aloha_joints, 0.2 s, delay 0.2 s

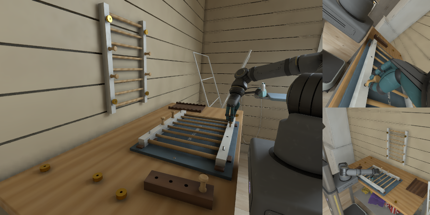R joints 121 68 78 100 -32 82 -103, 248 -283 84, 1 1 -100, 35 94 1, 5, tips 12 28 104, 20 44 105, 5 47 105. Torso joints 575. Base. Camera 216 474 309, 45 -86 -24, -89 -46 0
[2.112, 1.195, 1.370, 1.746, -0.563, 1.428, -1.800, 0.06, 0.012, 0.028, 0.104, 0.020, 0.044, 0.105, 0.005, 0.047, 0.105, 0.575, 0.000, 0.000, 0.000]

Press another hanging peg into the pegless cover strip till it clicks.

[2.112, 1.200, 1.362, 1.748, -0.568, 1.421, -1.804, 0.00, 0.012, 0.034, 0.102, 0.020, 0.042, 0.104, 0.005, 0.042, 0.103, 0.575, 0.000, 0.000, 0.000]
